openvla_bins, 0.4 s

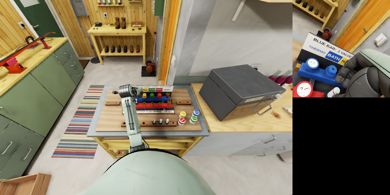R -81 8 843, 3 60 80, 33 -76 56, 27, tips 20 33 149, 31 79 150, 8 79 149, -13 49 75. Base. Head 7 49. Camera 1680, 0 -66 -75

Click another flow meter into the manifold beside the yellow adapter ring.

169 147 110 128 129 129 63 128 128 128 128 128 128 128 128 128 128 127 129 128 128 128 128 128
